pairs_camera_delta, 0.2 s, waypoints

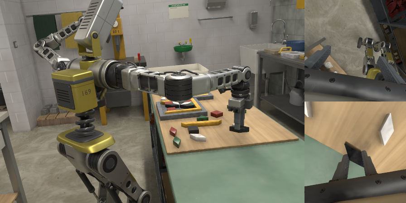R 349 93 1026, 8 95 31, 63 -29 72, 30. L -382 -271 1561, 8 95 31, 76 14 -63, 110. Base. Camera 1368, -8 -95 -31

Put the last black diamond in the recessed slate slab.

R: position x=-15 y=-12 z=+24 rotation rx=+0.6 ry=+7.6 rz=+2.4 grip=-9 | L: position x=+0 y=+0 z=+0 | base forward=+0 left=+0 turn_left=+0.0
